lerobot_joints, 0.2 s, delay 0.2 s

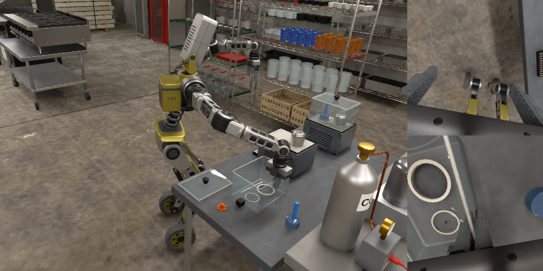R joints 89 85 -110 68 -82 71 -47, 344 -626 111, 0 0 -100, 46 -89 0, 3. L joints 120 33 -107 73 114 -97 38, 513 206 380, 0 0 -100, 0 -100 0, 110. Torso joints 366. Base. Camera -296 -1702 998, 22 86 -47, 97 -23 4
{"right_j1.pos": 88.7, "right_j2.pos": 85.3, "right_j3.pos": -109.5, "right_j4.pos": 67.5, "right_j5.pos": -81.8, "right_j6.pos": 70.7, "right_j7.pos": -46.8, "right_grip.pos": 3, "left_j1.pos": 119.8, "left_j2.pos": 33.0, "left_j3.pos": -106.8, "left_j4.pos": 73.4, "left_j5.pos": 113.6, "left_j6.pos": -97.3, "left_j7.pos": 38.4, "left_grip.pos": 100, "t1.pos": 365.9, "forward.pos": 0.0, "left.pos": 0.0, "turn_left.pos": 0.0}

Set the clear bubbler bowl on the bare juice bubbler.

{"right_j1.pos": 93.1, "right_j2.pos": 87.9, "right_j3.pos": -104.9, "right_j4.pos": 70.6, "right_j5.pos": -85.9, "right_j6.pos": 78.8, "right_j7.pos": -40.4, "right_grip.pos": 0, "left_j1.pos": 119.8, "left_j2.pos": 33.1, "left_j3.pos": -106.8, "left_j4.pos": 73.5, "left_j5.pos": 113.6, "left_j6.pos": -97.3, "left_j7.pos": 38.3, "left_grip.pos": 100, "t1.pos": 366.1, "forward.pos": 0.0, "left.pos": 0.1, "turn_left.pos": 0.0}
